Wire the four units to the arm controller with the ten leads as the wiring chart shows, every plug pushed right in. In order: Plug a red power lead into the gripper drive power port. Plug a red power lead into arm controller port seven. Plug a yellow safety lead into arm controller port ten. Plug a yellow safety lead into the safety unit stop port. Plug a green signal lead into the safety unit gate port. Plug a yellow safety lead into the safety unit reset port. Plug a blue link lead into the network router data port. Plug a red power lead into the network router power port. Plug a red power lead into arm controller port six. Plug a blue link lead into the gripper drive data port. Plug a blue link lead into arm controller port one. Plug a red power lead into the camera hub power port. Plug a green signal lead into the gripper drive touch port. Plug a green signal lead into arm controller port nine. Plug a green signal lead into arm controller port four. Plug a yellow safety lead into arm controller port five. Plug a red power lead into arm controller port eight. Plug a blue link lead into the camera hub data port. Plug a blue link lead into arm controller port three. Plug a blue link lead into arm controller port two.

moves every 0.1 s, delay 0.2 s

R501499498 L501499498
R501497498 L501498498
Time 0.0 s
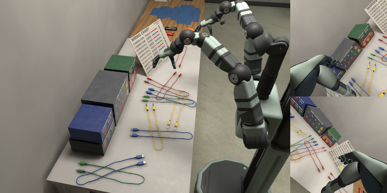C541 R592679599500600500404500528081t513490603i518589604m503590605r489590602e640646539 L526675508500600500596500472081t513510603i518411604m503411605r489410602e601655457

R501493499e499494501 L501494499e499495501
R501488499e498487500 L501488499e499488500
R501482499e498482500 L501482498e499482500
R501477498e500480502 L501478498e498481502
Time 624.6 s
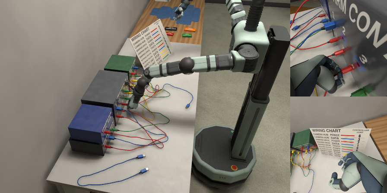C541 R559682667491552415444568548014t514520591i514558591m506536562r492534555e644641686 L472760529455573551509447584000t513468590i516456591m505462553r492464547e556681516

L487494504
L487494505
hold
hold
L494497500
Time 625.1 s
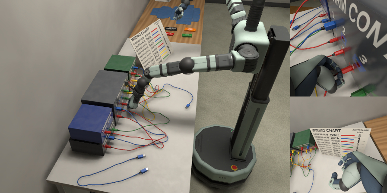C541 R559682667491552415444568548014t514520591i514558591m506536562r492534555e644641686 L472761529455573551509447584000t513468590i516456591m505462553r492464547e556682516

L500499497
L502500497t504486491i503513490m500500502r500500501
Lt502499498i500498498m500502504r500501504
Lt501509500i498487500m500501508r500500506
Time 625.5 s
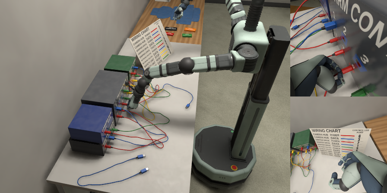C541 R558683668491552415444568548014t514520591i514558591m506536562r492534555e644641686 L472761529454572552510446584000t513469590i516456591m505462553r492464547e555680512

Lt501511501i498485501r500502507
Lt501511502i498488501r500501504
Lt501506501i500496500m500499502r500501502
Lt500501500i500499500r500500501
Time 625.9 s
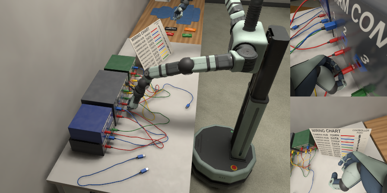C541 R558683668491552415444568548014t514520591i514558591m506536562r492534555e644641686 L472760529454572552511446584008t514475590i515446591m505464560r492465553e555679511

Lm500500501
L503497497
L506494495t500499500
L511491491i500501500
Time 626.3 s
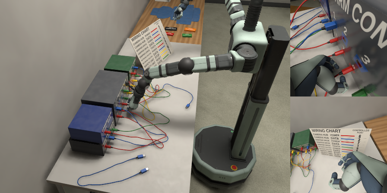C541 R558683668491552415444568548014t514520591i514558591m506536562r492534555e644641686 L473760529454572552511446584015t514480591i514441592m505463562r492466556e555678510

L516489489
L523491489
L530493490e507487470
L533495491e508491470
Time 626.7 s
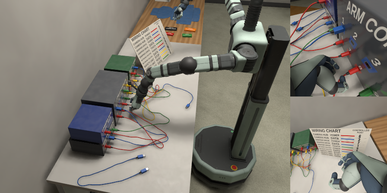C541 R558683667491552415444568548014t514520591i514558591m506536562r492534555e644641686 L478757525454572552511446584014t514479591i514442591m505463562r492466556e556673503

L533494492
L532488493
L529483493
L521483495
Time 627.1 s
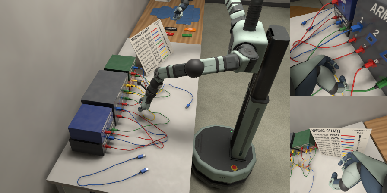C541 R558683667491552415444568548014t514520591i514558591m506536562r492534555e644641686 L492754522454572552511446584014t514479591i514442591m505463562r492466556e560667489

L513486497
L506492498
L502497499
hold
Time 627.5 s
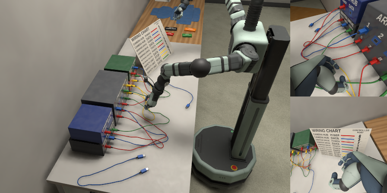C541 R558683667491552415444568548014t514520591i514558591m506536562r492534555e644641686 L500747520453572552511446584014t514479591i514442591m505463562r492466556e564662481

hold
L502498499499503500500i500499500
L502497498499506500500
L503495497498510500500t500501500
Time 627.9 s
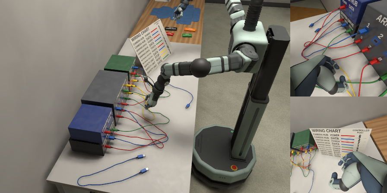C541 R558683667491552415444568548014t514520591i514558591m506536562r492534555e644641686 L500747520454572552511447584014t514479591i514442591m505463562r492466556e565661481

L504493496497514501500
L505493495497516501500
L505493495497517501500
L506493494497518501500
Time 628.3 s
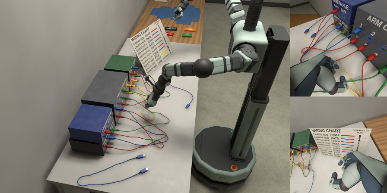C541 R558683667491552415444568548014t514520591i514558591m506536562r492534555e644641686 L501745519463574556526450583015t514480591i514442592m505463562r492466556e567660478

L507493494498518502500
L507494494498517502500
L507494493497517502500
L508494493497517502500
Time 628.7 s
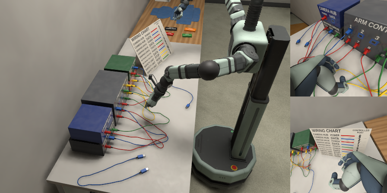C541 R558683667491552415444568548014t514520591i514558591m506536562r492534555e644641686 L504742517477576561549455574015t514480591i514441592m505463562r492466556e572658471

L509495492498517502500
L509496492499517503500
L509496491498517503500
L510496491498517503500e513506487
